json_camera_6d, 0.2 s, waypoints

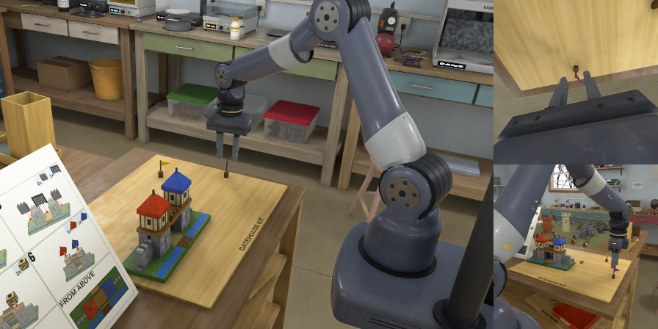R -53 -26 1259, -7 90 44, -96 -18 22, 31. Base. Camera 622, 7 -89 -45
{"arm": {"position": [-0.053, -0.026, 1.259], "rotation": [-0.279, 0.407, -0.870, -0.958, -0.183, 0.222], "gripper": 0.031}, "base": [0.000, 0.000, 0.000]}

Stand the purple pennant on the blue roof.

{"arm": {"position": [-0.054, -0.011, 1.266], "rotation": [-0.271, 0.413, -0.869, -0.960, -0.184, 0.211], "gripper": 0.031}, "base": [0.000, 0.000, 0.000]}
